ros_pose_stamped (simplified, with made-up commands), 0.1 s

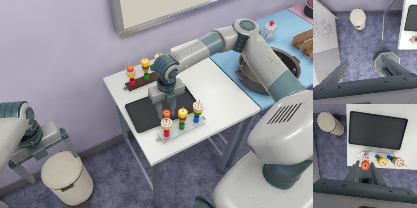R 512 -36 179, 0 0 -100, -23 -97 0, 42. L 497 416 295, 0 0 -100, 0 -100 0, 128. Base. Camera 20 338 1014, 52 -35 -78, -59 -81 -3
right_pose: {position: {x: 0.5125, y: -0.0364, z: 0.1788}, orientation: {x: -0.994, y: 0.114, z: -0.002, w: 0.000}}
right_gripper: {position: 0.0421}
left_pose: {position: {x: 0.4965, y: 0.4156, z: 0.2949}, orientation: {x: 1.000, y: 0.000, z: -0.001, w: 0.001}}
left_gripper: {position: 0.1280}
base: {forward: 0.0000, left: 0.0000, turn_left: 0.000}

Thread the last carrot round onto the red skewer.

right_pose: {position: {x: 0.5118, y: -0.0386, z: 0.1971}, orientation: {x: -0.993, y: 0.114, z: -0.002, w: 0.000}}
left_pose: {position: {x: 0.4959, y: 0.4156, z: 0.2947}, orientation: {x: 1.000, y: 0.000, z: -0.001, w: 0.000}}
